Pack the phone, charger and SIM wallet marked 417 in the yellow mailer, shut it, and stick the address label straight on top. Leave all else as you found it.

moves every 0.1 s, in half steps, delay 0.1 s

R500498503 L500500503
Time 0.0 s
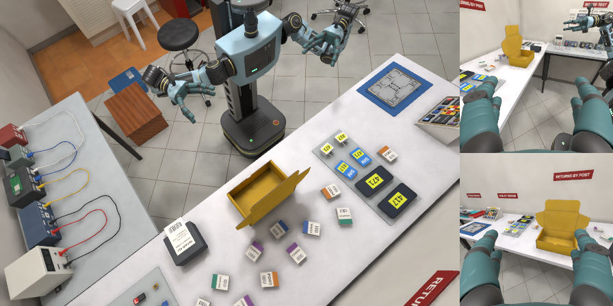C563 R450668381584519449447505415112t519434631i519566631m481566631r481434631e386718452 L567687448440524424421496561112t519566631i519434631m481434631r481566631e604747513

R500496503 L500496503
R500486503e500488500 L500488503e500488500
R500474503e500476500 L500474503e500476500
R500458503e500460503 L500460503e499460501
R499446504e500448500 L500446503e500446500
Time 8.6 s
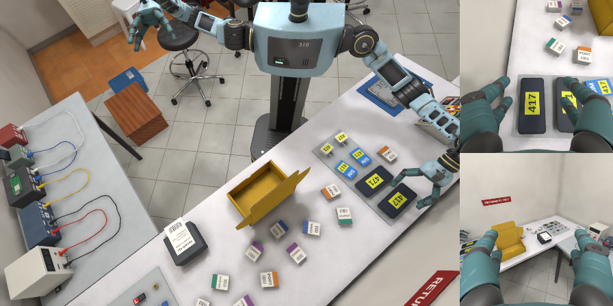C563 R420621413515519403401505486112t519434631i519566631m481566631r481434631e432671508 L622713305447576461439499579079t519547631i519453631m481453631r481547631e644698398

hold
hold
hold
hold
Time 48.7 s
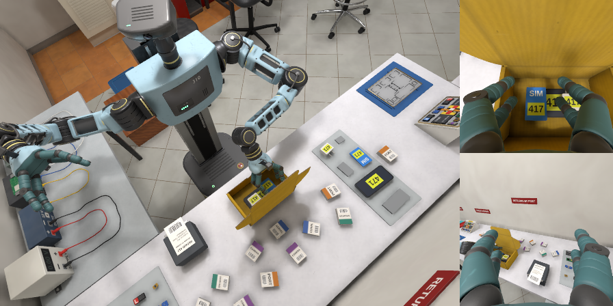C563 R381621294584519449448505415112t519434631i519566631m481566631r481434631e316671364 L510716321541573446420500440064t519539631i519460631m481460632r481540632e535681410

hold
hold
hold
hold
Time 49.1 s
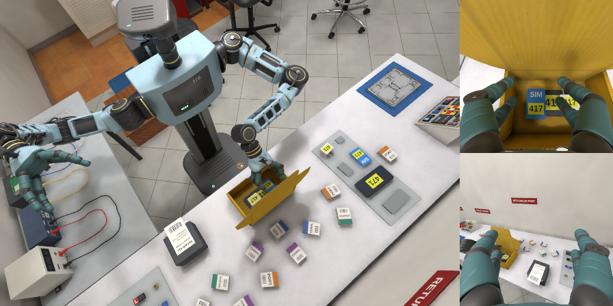C563 R381621294584519450448505415112t519434631i519566631m481566631r481434631e316671364 L510713321541573446420500440064t519539631i519460631m481460631r481540631e535680410

R516508501502494507500t500506500i500494500m500494500r500506500 L496486499500510500500t500494500i500506500m500506500r500495500
R532520497504488514500t500512500i500488500m500488500r500512500 L491470495500518500500t500488500i500512500m500512500r500489500
R559538491507480522500t500511500 L487454491500530500500t500488500i500512500m500512500r500488500
R579550487509472529500t500511500i500489500m500489500r500511500 L484442488500536500500t500488500i500512500m500512500r500488500
R593560486508466534500t500511500i500489500m500489500r500511500 L482436487500542500500t500494500i500505500m500506500r500494500
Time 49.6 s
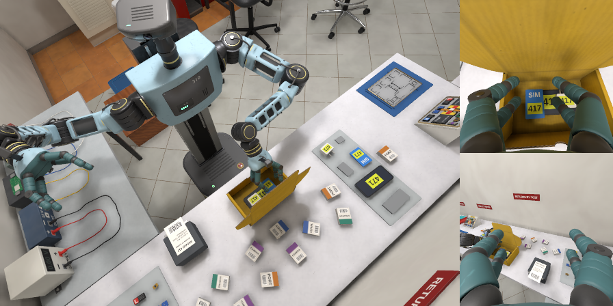C563 R387625293586526455453503412093t519446631i519555631m481555631r481445631e317668359 L508709320536573442415500448042t519528631i519470631m481471631r481530632e537678411

R600564484508464536500t500511500i500489500m500489500r500511500 L482434487499544501500t500496500i500505500m500506500r500494500
R604568486505462537500t500511500i500489500m500489500r500511500 L479432487499544501500t500497499i500504499m500505499r500495499
R605568484503462535500t500511500i500490500m500490500r500510500 L479432487499544501500t500492498i500511497m500511497r500488497
R605568484503462532500t500511500i500489500m500489500r500511500 L479430487500544500500t500499500i500502500m500501500r500499500
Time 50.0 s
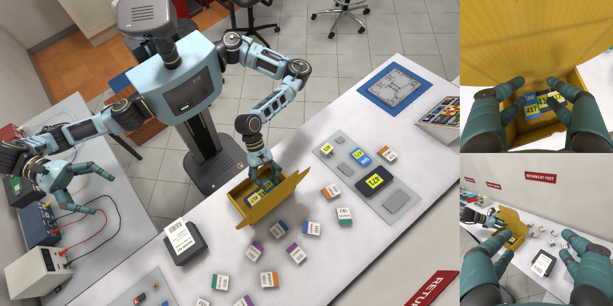C563 R402635290586544474471500404067t519459631i519543632m481543632r481457632e321663346 L505699317522573436405500468029t519522631i519477631m481478631r481523631e538673412

R605568484502462531500t500505500i500490500m500490500r500510500 L481430486500544500500t500502501
R604570486500464527500t500504499i500496499m500496499r500504499 L481432486500544500500r500504501
R604570486498464523500t500501499 L481430486500544500500t500502500
R604570486498464517500t500507499i500493499m500493499r500507499 L479432484499544501500
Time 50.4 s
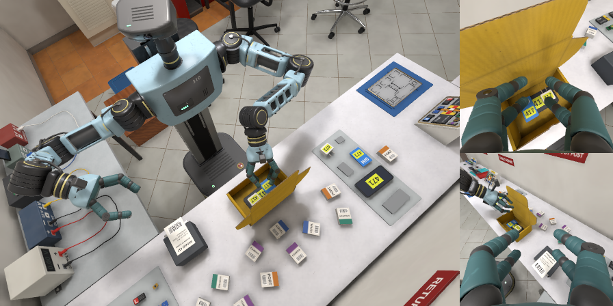C563 R416645287582557489488498401050t519467631i519533631m481533631r481467631e327660335 L502690315508574433401501488027t519521631i519479631m481479631r481521631e539670413

R604568486498464514500t500501500i500499500m500499500r500501500 L478430486499544501500
R605570484498464511500t500505500i500491499m500491499r500509499 L479432484499544501500
R605570484498464506500t500498500i500501500m500501500r500499500 L481432486500544500500
R605572484499464501500e583506440 L481432486500544500500
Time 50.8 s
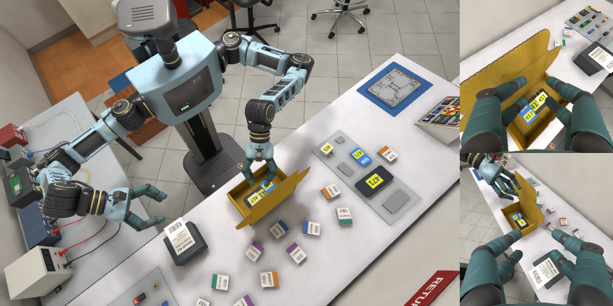C563 R433657284576564507510498401040t519472631i519528631m481528631r481472631e341660320 L498679312491574433401500514028t519522631i519478631m481479631r481522631e538665410

R604572486500464497500 L479432484500544500500
R602572484500464494500 L483434480500544500500
R602570484502464491500 L486438474500544500500
R604572483504464490500 L494442465499542501500
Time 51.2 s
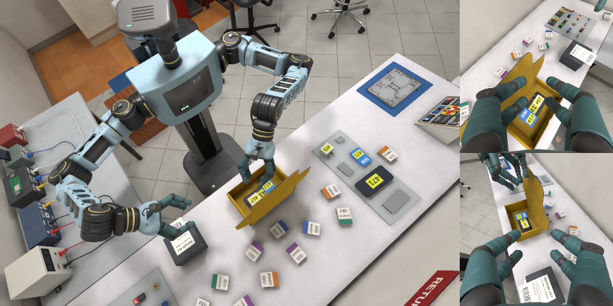C563 R449668281574564522530498405045t519469631i519531631m481531631r481469631e354662311 L494669309476575438407500537028t519522631i519478631m481478631r481522631e535661405

R604570483506466487500 L500450455499542501500
R601570483509466487500 L511462440497540500500
R596566486509468487500 L519474434497536500500
R580554488508474488500 L522486436499528499500
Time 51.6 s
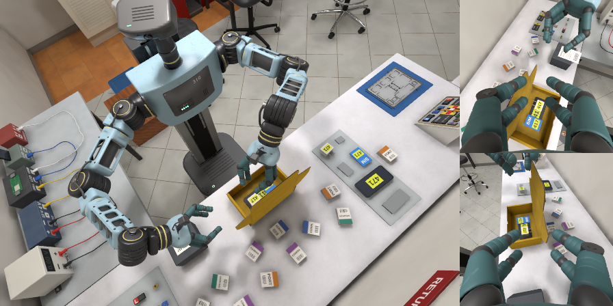C563 R465679278572558539548499412046t519469631i519531631m481531631r481469631e372667305 L494662301462574445418500557028t519522631i519478631m481478631r481522631e527657396

R560542492506482490500 L520494448499520499500
R537524498 L514498469499512499500
R517510502503494497500
R506502505500498500500 L504500498
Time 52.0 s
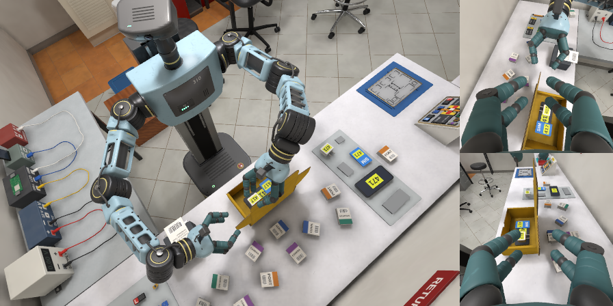C563 R474685276570553548556500417046t519469631i519531631m481531631r481469631e381669304 L497661293456574450424500565028t519522631i519478631m481478631r481522631e520653390

hold
hold
L500500503
hold
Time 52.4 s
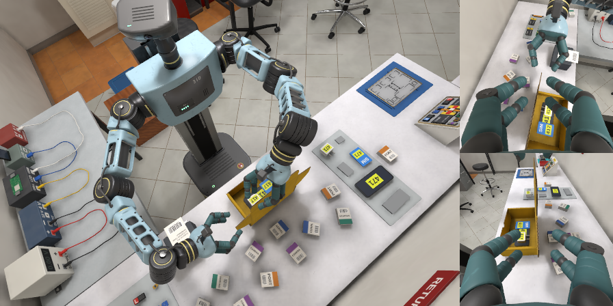C563 R474686277569553549557500418046t519469631i519531631m481531631r481469631e383669304 L497661292456574450425500566028t519522631i519478631m481478631r481522631e519652390

R500498503
hold
L499498507
hold
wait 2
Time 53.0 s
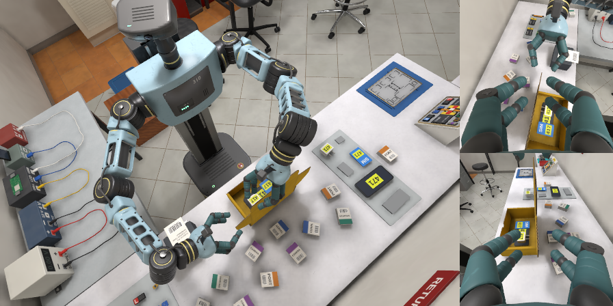C563 R474686276569553548557500418046t519469631i519531631m481531631r481469631e383669304 L497661292456574449425500566028t519522631i519478631m481478631r481522631e519653390

hold
R511510512t500504500i500496500m500496500r500504500 L499506504
R524524521 L497512503
R537536530t500504500i500495500m500495500r500505500 L497516503
R545542537t500504500i500496500m500496500r500504500 L499518501
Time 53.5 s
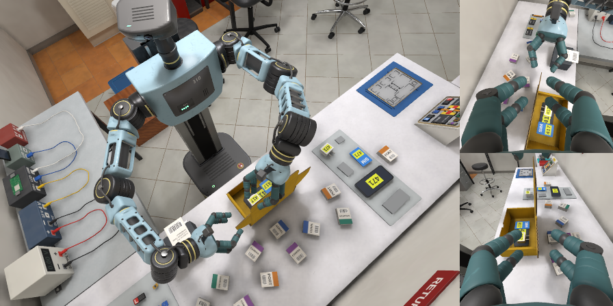C563 R476688278569553548557500418040t519472631i519528631m481528631r481472631e384670305 L497662292456574450425500566028t519522631i519478631m481478631r481522631e519654390

R548546540t500504500i500495500m500495500r500505500 L500520503
R548546540t500504500i500496500m500496500r500504500 L499520504
R543540539t500504500i500496500m500496500r500504500 L498520506
R536534532t500504500i500496500m500496500r500504500 L498520506
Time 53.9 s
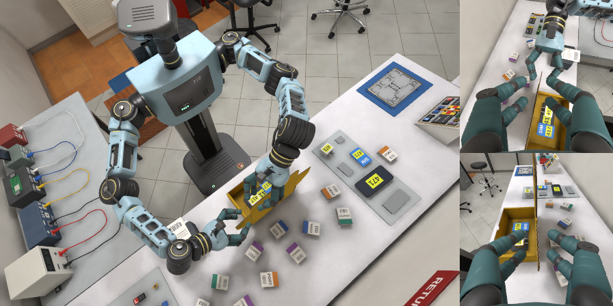C563 R483694282569553548557500418031t519477631i519524631m481524631r481476631e386673305 L497664292456574449425500566028t519522631i519478631m481478631r481522631e520655390

R525522523t500504500i500496500m500496500r500504500 L499520504
R514512515t500504500i500496500m500496500r500504500 L499520504
Rt500504500i500496500m500496500r500504500 L499520504
Rt500504500i500496500m500496500r500504500 L498520506
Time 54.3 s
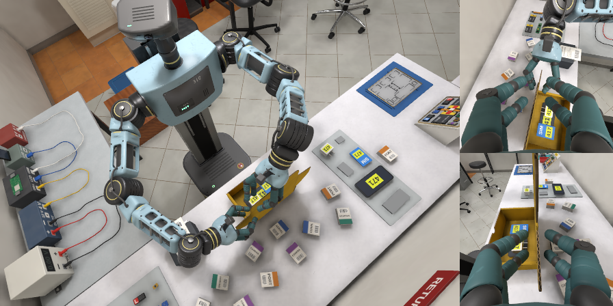C563 R488699286569553548557500418021t519482631i519519631m481519631r481481631e388675305 L496668292456574449425500566028t519522631i519478631m481478631r481522631e521658391

Rt500504500i500496500m500496500r500504500 L498516506
Rt500504500i500496500m500496500r500504500 L498514509
Rt500504500i500496500m500496500r500504500 L492512515
Rt500504500i500499500m500499500r500501500 L485510526
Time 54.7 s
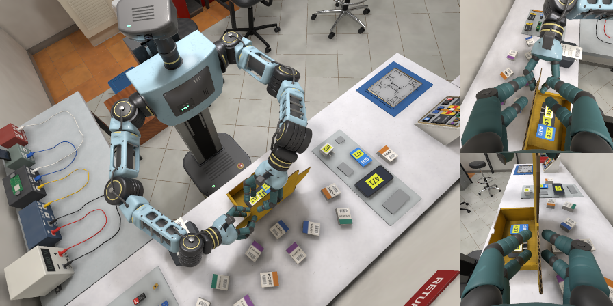C563 R488699286569553548557500418011t519487631i519514631m481514631r481486631e388675305 L496671293456574449425500566028t519522631i519478631m481478631r481522631e523660392

Rt500504500i500502500m500502500r500498500 L478508534
Rt500504500 L473506540
Rt500504500 L467510546
Rt500503498i500494498m500494498r500506498 L465518549
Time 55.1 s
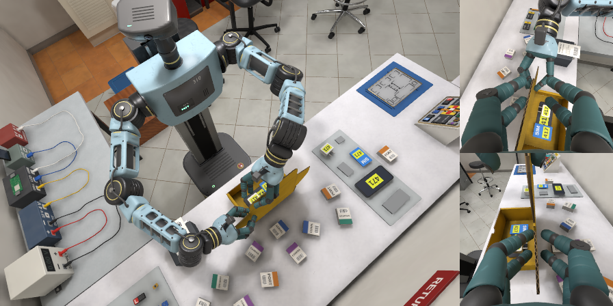C563 R488699286569553548557500418009t519490631i519515631m481515631r481485631e388675305 L493672297456574449425501566028t519522631i519478631m481477632r481522631e527663396

Rt500509495i500485494m500484494r500516494 L465530549501502501500
Rt500515491i500477489m500477489r500523489 L467542546m500504499
Rt500518491i500480490m500479490r500520490 L471554538m500506499
Ri500488494m500481490r500514492 L478562531m500508498
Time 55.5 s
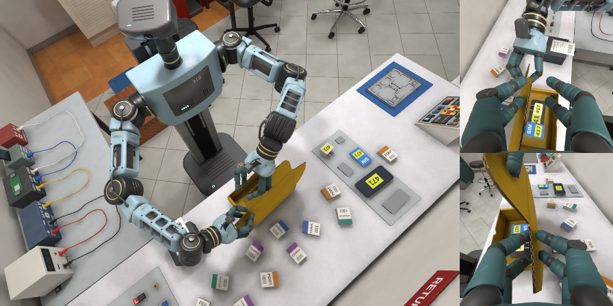C563 R488699287569553549558500418000t518489631i519503626m481509629r481495627e388675305 L488676304456574449425501566028t519522631i519478631m481472632r481522631e531667400

Ri500490495r500513493 L484566521m500509498
Rt501517492 L492564512m500509498
L498548506m500509498
Lm500509499
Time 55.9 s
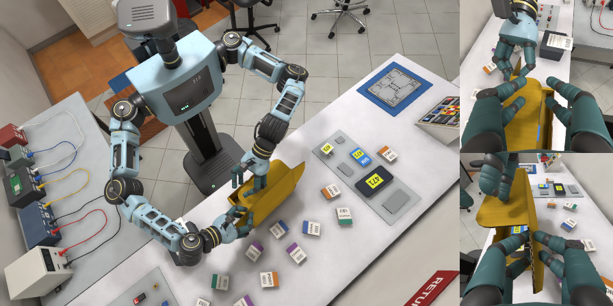C563 R488699287569553549558499418000t518489631i519503626m481509629r481495627e388675305 L486683307456574449425501566028t519522631i519478631m481475631r481522631e532671402

Ri500488494
Lm500501501
Lm500498501
Lm500496502
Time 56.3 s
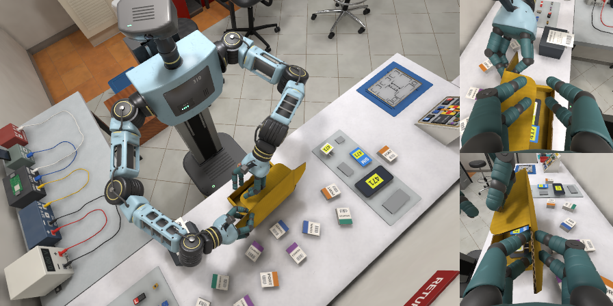C563 R488699286569553548557500418000t519490631i519504627m481509629r481495627e388675305 L486687307456574450425500566028t519522631i519478631m481485629r481522631e533672403

Lm500495502
L501502501m500494502
R499496504t500516492i500487492 Lm500493502
Lm500493502
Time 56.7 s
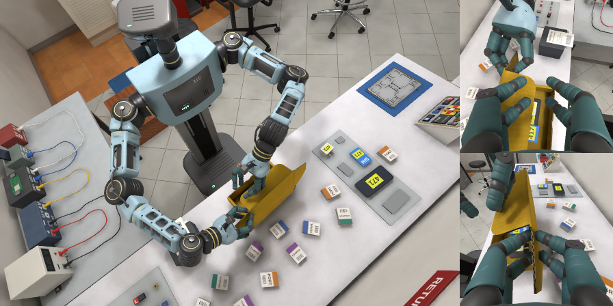C563 R488699286569553548557500418000t519490630i519504627m481509629r481495627e388675305 L486687307456574450425500566028t519522631i519478631m481483630r481522631e533672403

Lm500492502
R500496506 Lm500492502
Lm500492502
R500496506 Lm500491502
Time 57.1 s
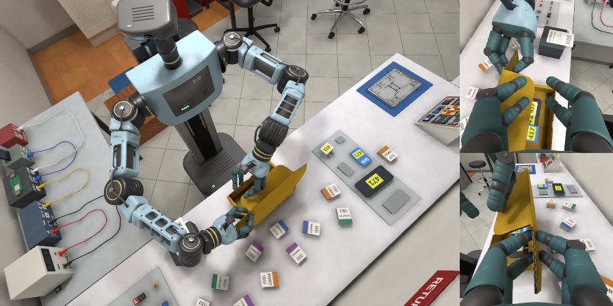C563 R488699286569553548557500418000t518491630i519505627m481509629r481495627e388675305 L486687307456574450425500566028t519522631i519478631m481481631r481522631e533673403

Ri500485492m500481490
hold
Lm500492501
Rt500512494i500487493m500484492r500512494 L501500501t500498500i500502500m500496501r500498500
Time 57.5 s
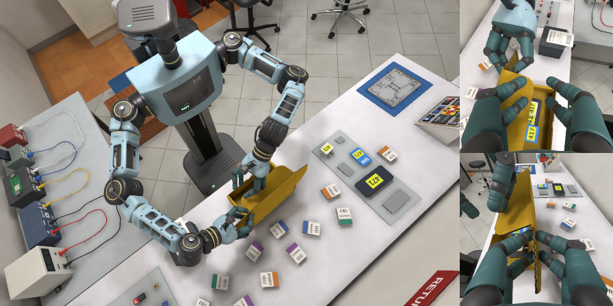C563 R488699286569553548557500418000t518491630i519505627m481509629r481495627e388675305 L486687307456574450425500566028t519522631i519478631m481479631r481522631e533673403

Rt500505498i500494497m500493497r500505498 L503480505t500497499i500505498m500504499r500494498
Rt500499500i500501500m500501500r500499500 L508456512t500492498i500513496m500513496r500486496
Rt500497500i500503500m500503500r500497500 L518430524t500487496i500520493m500520493r500480493
Rt500496500i500505500m500504500r500496500 L531416538t500501501i500497501m500496501r500504501
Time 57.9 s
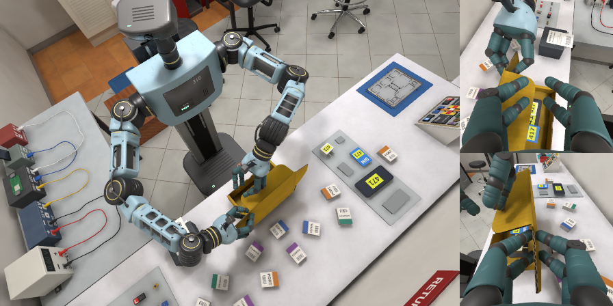C563 R488699286569553548557500418000t518490631i519506627m481510629r481494628e388675305 L486685307456574450425500566020t519519630i519483629m481483630r481517630e533672403

Rt500493500i500508502m500507501r500492502 L553424558503500497500t500506502i500491503m500489504r500510503
Ri500508502m500507501r500492502 L578446575504502496500i500488504m500484505
R493498499495504506500i500506503r500493502 L597468589505502494500m500493502
R484498494490506515500i500504502m500502501r500495502 L610482596507502493500m500499500
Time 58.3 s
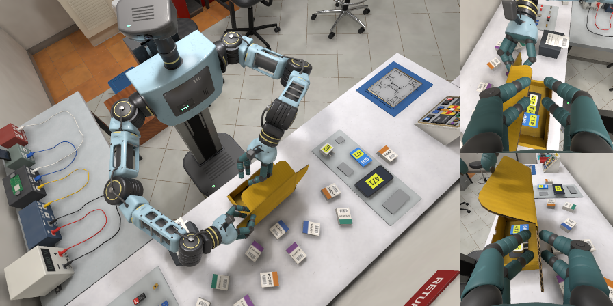C563 R488698286570553548557500418013t518484631i519513629m481516630r481487629e388675305 L493674314457575450425500566021t519519631i519482630m481481631r481518630e536667407

R475496489486510522500i500503502m500500501 L615490597507502493500
R469496486482510527500i500502501 L616496595508504491500
R466496484480512528500 L615508584509504492500
R468498482479512530500r500499500e490462496 L616518568509502492500
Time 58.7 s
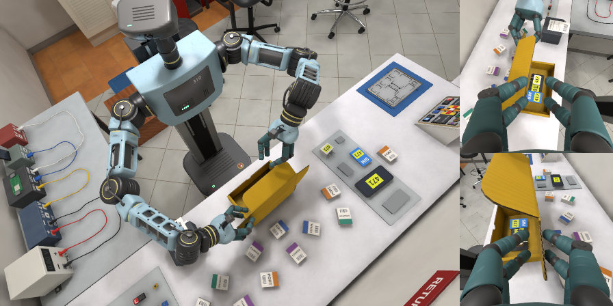C563 R484699284565564541553500415019t518482631i519517631m481519631r481483631e384671305 L512672330459579453426501567024t519520631i519480631m481479631r481520631e543667423

R468498482481512531500e494462498 L613532550508502494500
R466498481481510531500e496460499 L610542533505502494500
R468498485482510529500e499466499 L605552521505502494500
R471498485482510527500 L601558510505502494500
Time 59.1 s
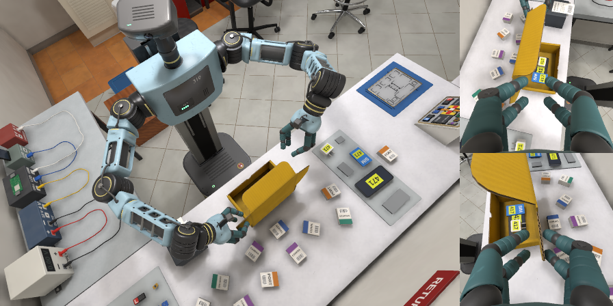C563 R479699281556577530548499412019t518482631i519517631m481519631r481482631e383665304 L530677337461581457427501568024t519520631i519480631m481479631r481520631e545668429

R480498490487508521500 L596560503505500494500
R487498494 L594560500505500494500
L586556499
L574548499502500494500
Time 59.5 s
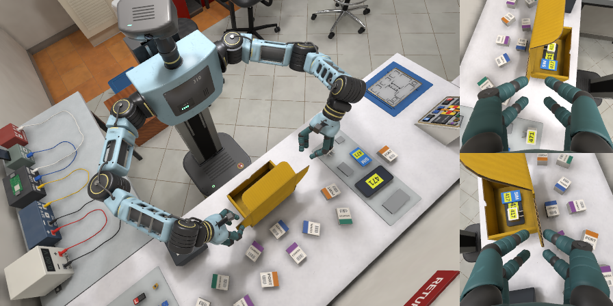C563 R476699279549584523545499411019t518482631i519518631m481518631r481482631e383663304 L543685337462583459427501569024t519520631i519480631m481479631r481520631e545669428

L551534500
R497498503 L528520501501500496500
hold
hold
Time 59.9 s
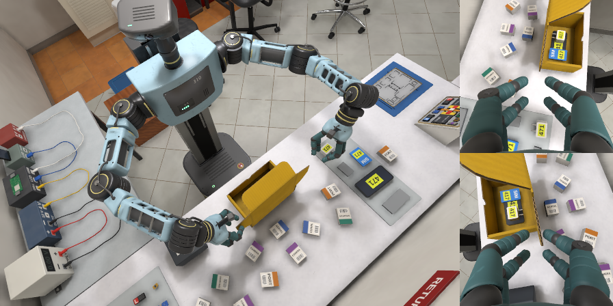C563 R476699279548585523544499410019t518482631i519518631m481518631r481482631e383663304 L553691337464584460427501569024t519520631i519480631m481479631r481520631e544669426

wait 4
R499500501 L497498500
L496498499
hold
L497498500
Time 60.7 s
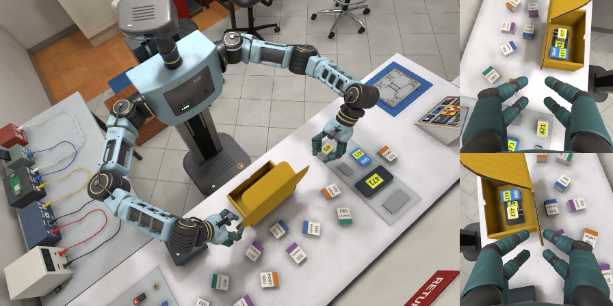C563 R476699279548585523544499410019t518482631i519518631m481518631r481482631e383663304 L553691336464585460427502569024t519520631i519480631m481479631r481520631e544669425

R497500503
hold
hold
Rt500499500i500502500m500501500r500499500 L486506495499498499500t500499500i500501500m500502500r500499500
R500498500499498499500 L472512486499496499500t500497499i500505499m500505499r500495499
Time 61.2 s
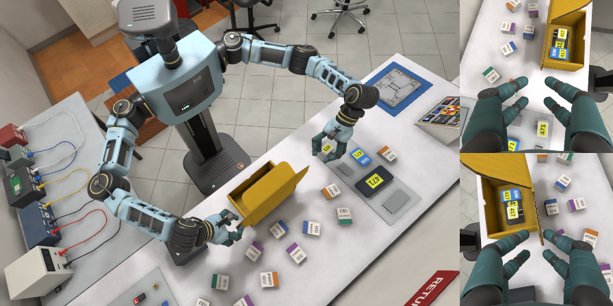C563 R476699279548585523544499410020t518482631i519518631m481518631r481482631e383663304 L553691336465585460427502569024t519520631i519480631m481480631r481520631e544669425

Ri500501500 L459520480499494499500t500500501i500500501m500501500r500500501
L456524477499494499500t500500501i500500501r500500501
R500500500499498499500 L456528474t500501500r500501500
R500500500 L459528474
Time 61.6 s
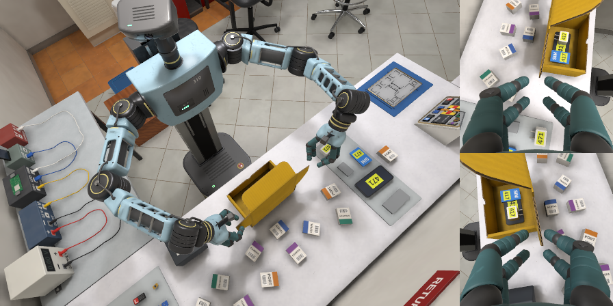C563 R476699279548585523545498411022t518481631i519519631m481519631r481481631e383663304 L547695332467585458425503566022t519519631i519481632m481481631r481519631e544672425

R501500499 L463528475
R501498499499498499500 L470524479
R500498500 L479518487i500500499
hold
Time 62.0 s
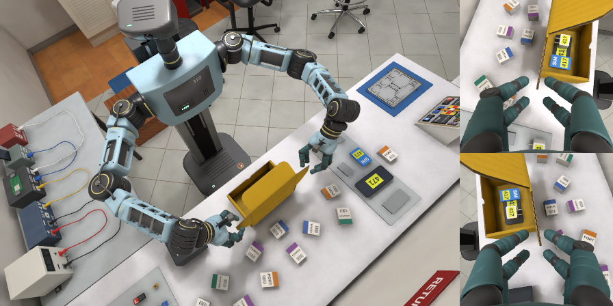C563 R476699278549584523546497411022t518481631i519519631m481519631r481481631e383663304 L543699329467585458425503566022t519519631i519481632m481481631r481519631e543673424

L493502499
hold
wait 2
Rt500504500i500495500m500495500r500505500 Lt500496500i500504500m500505500r500496500
hold
